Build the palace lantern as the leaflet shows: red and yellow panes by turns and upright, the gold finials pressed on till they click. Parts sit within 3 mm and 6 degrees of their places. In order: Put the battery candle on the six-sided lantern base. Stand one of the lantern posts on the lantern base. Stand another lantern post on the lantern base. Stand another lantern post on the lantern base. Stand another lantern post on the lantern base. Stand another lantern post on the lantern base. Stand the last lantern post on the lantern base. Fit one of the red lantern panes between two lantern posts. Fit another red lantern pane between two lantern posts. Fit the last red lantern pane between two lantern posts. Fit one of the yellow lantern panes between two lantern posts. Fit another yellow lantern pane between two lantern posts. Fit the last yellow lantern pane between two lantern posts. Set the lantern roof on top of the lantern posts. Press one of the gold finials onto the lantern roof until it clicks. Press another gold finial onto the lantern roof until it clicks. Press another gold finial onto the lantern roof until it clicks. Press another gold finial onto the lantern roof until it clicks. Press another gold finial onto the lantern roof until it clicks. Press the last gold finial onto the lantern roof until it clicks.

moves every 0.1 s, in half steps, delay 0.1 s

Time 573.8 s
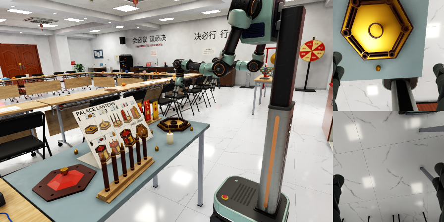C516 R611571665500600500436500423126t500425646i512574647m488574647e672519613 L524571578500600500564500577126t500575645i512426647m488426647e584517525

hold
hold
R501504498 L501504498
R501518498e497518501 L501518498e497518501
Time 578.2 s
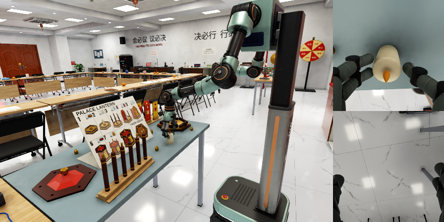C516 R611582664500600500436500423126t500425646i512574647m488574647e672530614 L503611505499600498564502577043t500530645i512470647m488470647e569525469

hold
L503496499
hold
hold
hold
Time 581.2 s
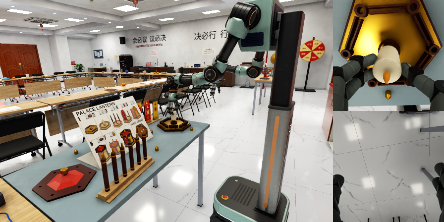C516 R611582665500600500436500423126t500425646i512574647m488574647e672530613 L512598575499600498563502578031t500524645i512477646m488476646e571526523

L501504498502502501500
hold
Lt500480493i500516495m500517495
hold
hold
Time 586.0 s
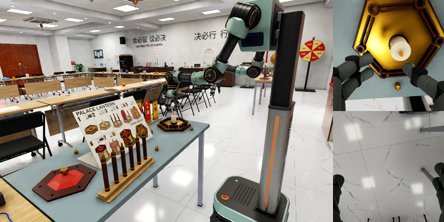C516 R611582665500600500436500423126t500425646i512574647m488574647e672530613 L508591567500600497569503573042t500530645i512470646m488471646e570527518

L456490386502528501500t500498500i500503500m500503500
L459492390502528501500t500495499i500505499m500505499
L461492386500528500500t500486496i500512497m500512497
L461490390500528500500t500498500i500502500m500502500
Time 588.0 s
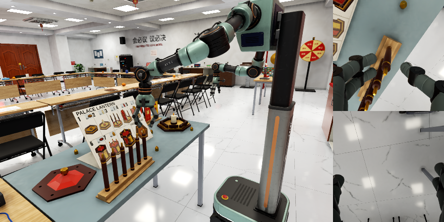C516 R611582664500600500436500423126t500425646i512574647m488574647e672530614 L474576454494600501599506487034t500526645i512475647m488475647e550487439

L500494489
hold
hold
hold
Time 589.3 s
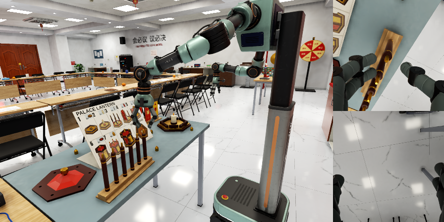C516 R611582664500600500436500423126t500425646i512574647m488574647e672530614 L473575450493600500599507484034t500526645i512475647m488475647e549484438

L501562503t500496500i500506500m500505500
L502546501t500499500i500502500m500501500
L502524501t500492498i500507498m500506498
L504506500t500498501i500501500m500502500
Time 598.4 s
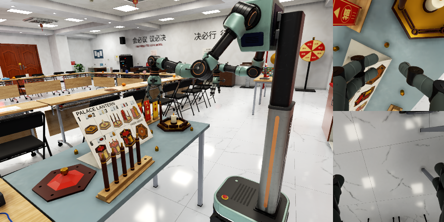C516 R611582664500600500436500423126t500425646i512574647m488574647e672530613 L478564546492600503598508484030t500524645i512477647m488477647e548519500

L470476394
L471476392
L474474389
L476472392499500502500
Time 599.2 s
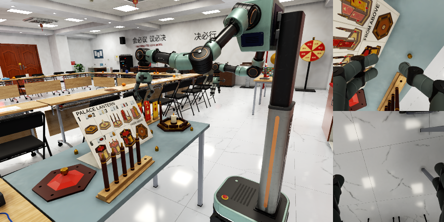C516 R611582664500600500436500423126t500425646i512574647m488574647e672530614 L467554504492600502598509484030t500524645i512477647m488477647e542504464

L500494489499500502500
hold
L504498501
B499501500
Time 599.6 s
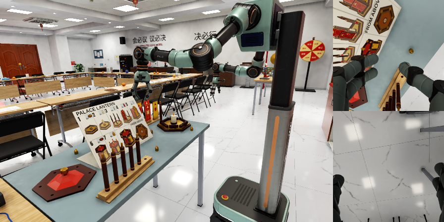C516 R611582664500600500436500423126t500425646i512574647m488574647e672530614 L466553500491600502598509484030t500524645i512477647m488477647e541502461

B495506500
B488516500
B479528500
B470539500
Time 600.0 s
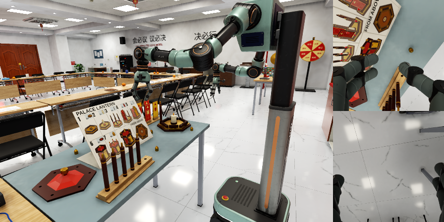C516 R611583662500600499436499423126t500425646i512574647m488574647e672530610 L466553498491600502598509484030t500524645i512477647m488477647e542502458

B464546499
B461551499
B461551500
B464547500
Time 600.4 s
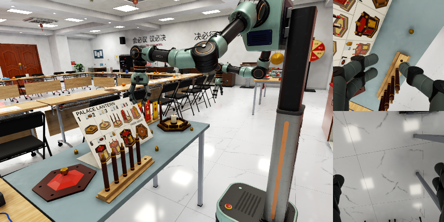C516 R611582642500600500436500423126t500425646i512574647m488574647e672531588 L466553478491600502598509484030t500524645i512477647m488477647e541502435

B468542500
B476532499
B484521500
hold
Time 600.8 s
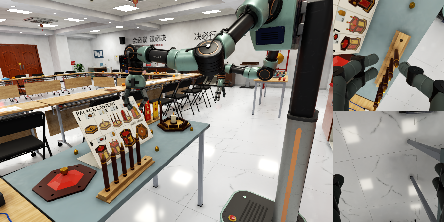C516 R609582616500600500436500423126t500425646i512574647m488574647e670530566 L464554452491600503598509484030t500524645i512477647m488477647e540502414

hold
hold
hold
hold
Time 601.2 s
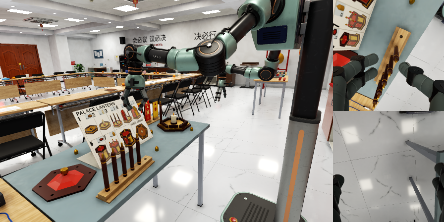C516 R609582615500600500436500423126t500425646i512574647m488574647e670530564 L464553451491600502598509484030t500524645i512477647m488477647e540502412

hold
hold
hold
hold
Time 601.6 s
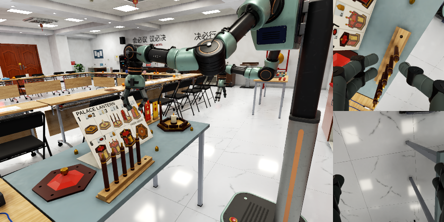C516 R609582614500600500436500423126t500425646i512574647m488574647e671530563 L464553450491600502598509484030t500524645i512477647m488477647e540502411

hold
R504504501 L504500501
R503514497e498516499 L503512497e499516502
R503530497e498534499 L503530497e499534502
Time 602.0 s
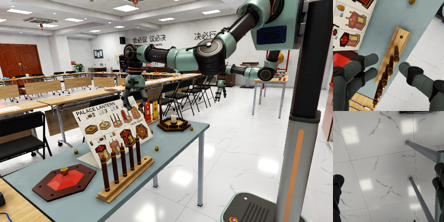C516 R609582615500600500436500423126t500425646i512574647m488574647e670530563 L464554450491600502598509484030t500524645i512477647m488477647e540502411

R503544499e497546501 L503544497e499548504
R502554501e496546500 L502554501e500552506
R502552501e496544499 L502552501e502550507
R502544501e498542499 L502542501e500544504
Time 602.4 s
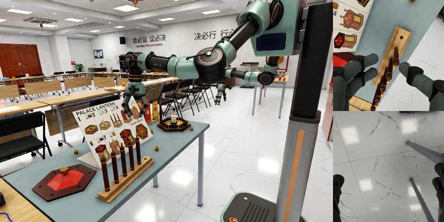C516 R610590614500600500436500423126t500425646i512574647m488574647e670538563 L464561450491600502598509484030t500524645i512477647m488477647e540510412

R502540501e497542501 L503536499e499542502
R503542499e497544501 L504538500e499544502
R503540499e497544501 L504540500e499546502
R503536499e499544502 L503536499e497544501
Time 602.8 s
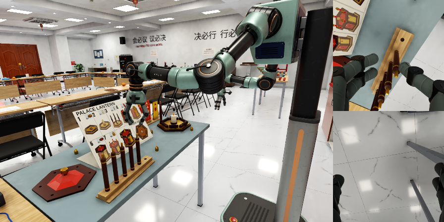C516 R609599614500600500436500423126t500425646i512574647m488574647e670547563 L464571450491600502598509484030t500524645i512477647m488477647e540519412

R502522501e499536504 L503522499e496534500
hold
hold
hold
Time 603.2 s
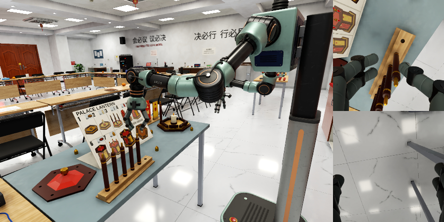C516 R609606614500600500436500423126t500425646i512574647m488574647e671555563 L464577450491600502598509484030t500524645i512477647m488477647e540526411

hold
hold
L493486478t500502500i500498500m500498500
L484474453499500497500
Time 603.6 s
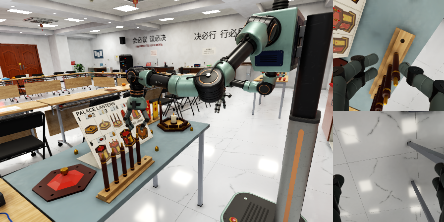C516 R610606614500600500436500423126t500425646i512574647m488574647e671554563 L464577450491600502598509484030t500524645i512477647m488477647e540526411

L478474425498500495500t500502500i500498500
L474484408
L472496397
L472506395
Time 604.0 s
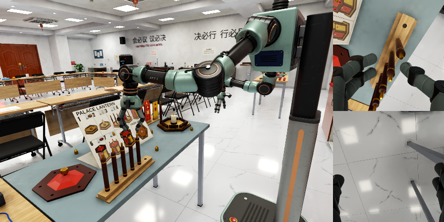C516 R609606614500600500436500423126t500425646i512574647m488574647e671554563 L460573437494600501598506484033t500526645i512476647m488475647e538518406

L481510415
L487506439
R502500501 L495502468
hold
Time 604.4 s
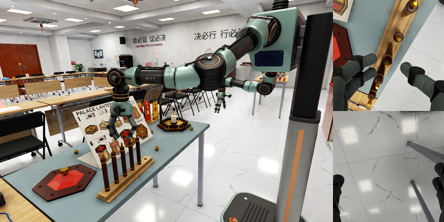C516 R609606614500600500436500423126t500425646i512574647m488574647e671554563 L455575419494600502598506484034t500526645i512475647m488475647e537513402

hold
hold
hold
hold
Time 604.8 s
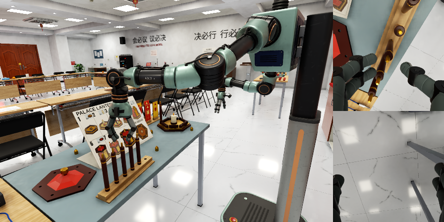C516 R609606614500600500436500423126t500425646i512574647m488574647e670554563 L455575417494600501598506484034t500526645i512475647m488475647e537513402

L504498501
hold
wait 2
L504524501t500495500i500506500m500506500
L504550501
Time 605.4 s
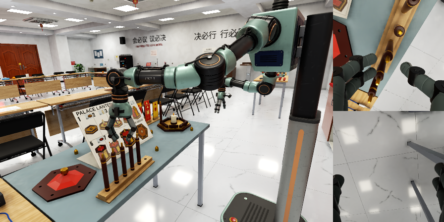C516 R609606614500600500436500423126t500425646i512574647m488574647e670554563 L455576417494600501598506484034t500526645i512475647m488475647e537513402

L506556502m500506500
L504544501t500497499i500503499m500503499
L503522499t500489496i500509497m500509497
Lt500497499i500503499m500504499
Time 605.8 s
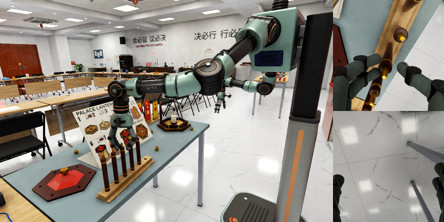C516 R609606614500600500436500423126t500425646i512574647m488574647e670554563 L455586418494600501598506484022t500520645i512481646m488481647e537518406

L503496499499500502500t500492498i500507498m500507498
Lt500505502i500496501m500496501
hold
Lt500501501i500499501m500500501
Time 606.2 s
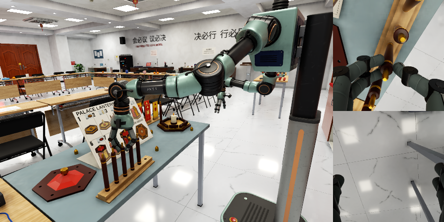C516 R609606614500600500436500423126t500425646i512574647m488574647e670554563 L455587418493600501598507483014t500516644i512485645m488485645e538518406

Lt500488496i500509497m500510497
L503500499t500478490i500518493m500518493
Lt500498501i500503501m500503501
L502494501t500497500i500502500m500503500
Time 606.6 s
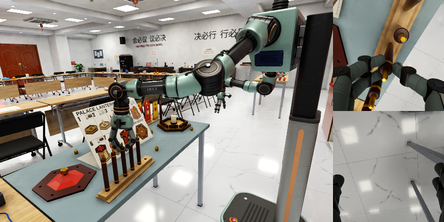C516 R609606614500600500436500423126t500425646i512574647m488574647e670554563 L455587417493600501598507484007t500512643i512488645m488488645e537518406

L504478501t500488495i500509497m500510496
L502464501t500478488i500516492m500517491
L499454508
L496452522499500502500t500478488i500518492m500518492
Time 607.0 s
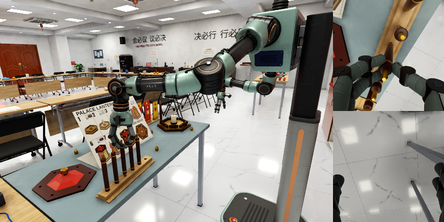C516 R609606614500600500436500423126t500425646i512574647m488574647e670554563 L455583418493600501598507484006t500512643i512488645m488489645e537517405

L488452547t500479489m500517493
L485454571499500504500
L495468597499502502500
L510482607500502500500
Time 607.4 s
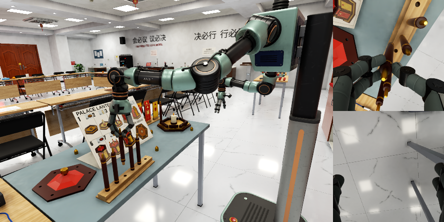C516 R609606614500600500436500423126t500425646i512574647m488574647e670554563 L452574428492600500598508483006t500511643i512488645m488489645e535517408

L522494614501502498500
L529498612501500498500
L532502611501500496500
L533502607
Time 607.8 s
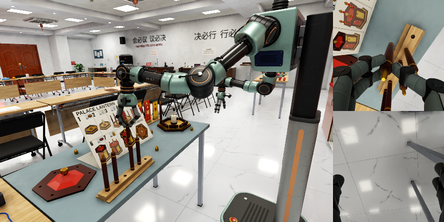C516 R609606614500600500436500423126t500425646i512574647m488574647e671554563 L456573451493600501598507483006t500511643i512488645m488489645e534524421

L534502610499502497500
L538500611
L539500610501500498500
L540500606
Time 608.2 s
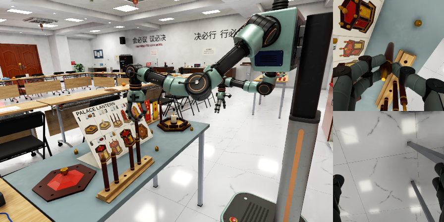C516 R609606614500600500436500423126t500425646i512574647m488574647e671554563 L461574471495600500598505482006t500511643i512488645m488489645e535531436

L541500604501498498500
L543498605
L545496605
L546496604
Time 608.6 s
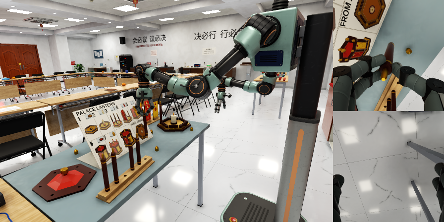C516 R609606614500600500436500423126t500425646i512574647m488574647e671554563 L470574496495600501598505483006t500511643i512488645m488489645e538535453

L547496604
L550496603
L551494601500498500500
L551494599
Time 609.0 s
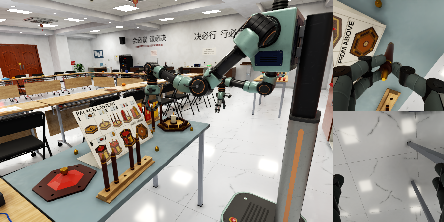C516 R610606614500600500436500423126t500425646i512574647m488574647e671554563 L479574518496600500598504483006t500511643i512488645m488489645e544535470

L552494598
L555494596502500501500
L557494597501500503500
L556496593501500503500
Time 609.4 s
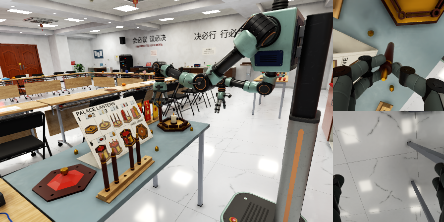C516 R610606614500600500436500423126t500425646i512574647m488574647e671554563 L490573539495600501599505484006t500511643i512488645m488489645e550532485

L551500580501500503500
L540506558501500503500
L524514533
L509516510
